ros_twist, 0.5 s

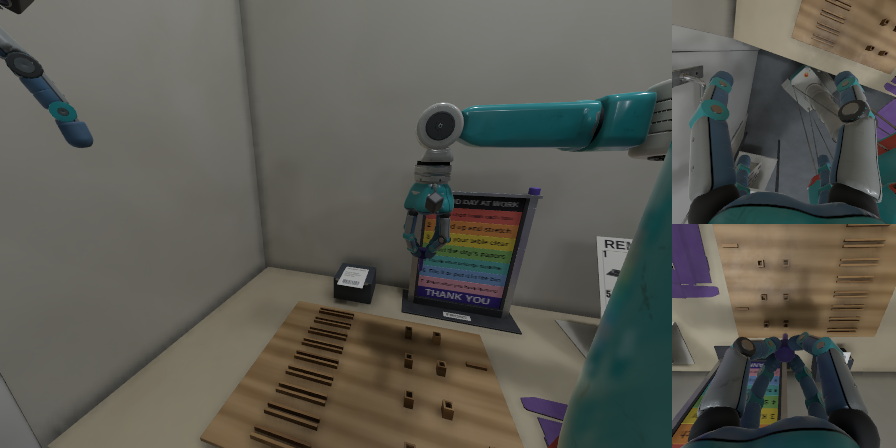R 309 -478 274, -1 1 -100, 95 -31 -1, 16, tips 0 -14 123, 15 0 123, 0 15 122, -14 0 123. L 418 6 465, 0 0 -100, 0 -100 0, 126, tips 0 73 123, 73 0 123, 0 -73 123, -73 0 123. Base. Head -46 17. Camera 141 -67 452, 67 -68 -30, -72 -70 0

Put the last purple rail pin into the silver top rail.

right_twist: {linear: {x: 0.103, y: -0.204, z: 0.166}, angular: {x: 0.01, y: 0.00, z: 0.02}}
right_gripper: {position: 0.001}
right_thumb: {thumb_x: 0.000, thumb_y: 0.001, thumb_z: -0.002}
right_index: {index_x: -0.001, index_y: -0.002, index_z: 0.000}
right_middle: {middle_x: 0.000, middle_y: 0.000, middle_z: 0.000}
right_ring: {ring_x: 0.001, ring_y: -0.002, ring_z: -0.002}
left_twist: {linear: {x: 0.000, y: 0.000, z: 0.000}, angular: {x: 0.00, y: 0.00, z: 0.00}}
left_gripper: {position: 0.126}
left_thumb: {thumb_x: 0.000, thumb_y: 0.000, thumb_z: 0.000}
left_index: {index_x: 0.000, index_y: 0.000, index_z: 0.000}
left_middle: {middle_x: 0.000, middle_y: 0.000, middle_z: 0.000}
left_ring: {ring_x: 0.000, ring_y: 0.000, ring_z: 0.000}
cmd_vel: {linear: {x: 0.000, y: 0.000}, angular: {z: 0.000}}
head: {pan: 0.00, tilt: 0.00}
